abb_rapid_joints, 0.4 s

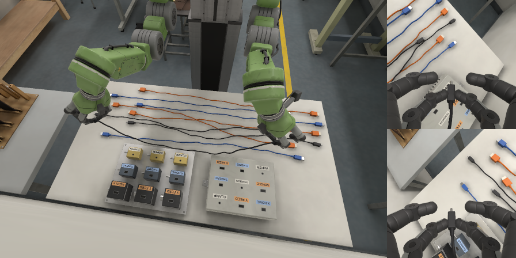R joints 4 23 54 48 71 165 -56, 589 -358 1066, 0 -49 -87, -75 57 -32, 36, tips 18 -26 131, 18 26 131, -18 12 145, -18 -12 145. L joints -7 20 68 30 72 165 -41, 588 258 1058, -2 48 -88, 73 60 31, 36, tips 18 26 130, 18 -26 131, -18 -12 145, -18 11 145. Torso joints 711. Base. Camera 864 39 1580, -46 -9 -89, -14 99 -3
T_ROB_R: MoveAbsJ [4.1,22.6,54.4,48.4,71.2,164.8,-56.1], vmax, fine, tool0;
T_ROB_R: g_MoveTo 35.6;
T_ROB_R: Set_thumb [18.4,-26.0,130.7];
T_ROB_R: Set_index [18.4,25.6,130.8];
T_ROB_R: Set_middle [-18.4,11.5,145.4];
T_ROB_R: Set_ring [-18.4,-11.5,145.4];
T_ROB_L: MoveAbsJ [-6.6,19.7,68.5,29.8,71.8,165.3,-41.4], vmax, fine, tool0;
T_ROB_L: g_MoveTo 36.0;
T_ROB_L: Set_thumb [18.4,26.3,130.5];
T_ROB_L: Set_index [18.4,-25.7,130.8];
T_ROB_L: Set_middle [-18.4,-11.8,145.3];
T_ROB_L: Set_ring [-18.4,11.4,145.3];
Set_torso [711.2];
Set_base [0.0,0.0,0.0];

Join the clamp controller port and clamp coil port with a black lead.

T_ROB_R: MoveAbsJ [-1.6,19.0,73.5,33.0,82.2,165.4,-31.8], vmax, fine, tool0;
T_ROB_R: g_MoveTo 35.8;
T_ROB_R: Set_thumb [18.4,-25.7,131.1];
T_ROB_R: Set_index [18.4,26.1,130.6];
T_ROB_R: Set_middle [-18.4,-11.7,133.2];
T_ROB_R: Set_ring [-18.4,11.7,133.2];
T_ROB_L: MoveAbsJ [-7.1,34.4,55.5,32.6,82.0,165.4,-24.9], vmax, fine, tool0;
T_ROB_L: Set_thumb [18.4,25.9,130.9];
T_ROB_L: Set_index [18.4,-26.3,130.7];
T_ROB_L: Set_middle [-18.4,9.8,135.0];
T_ROB_L: Set_ring [-18.4,-9.9,135.1];
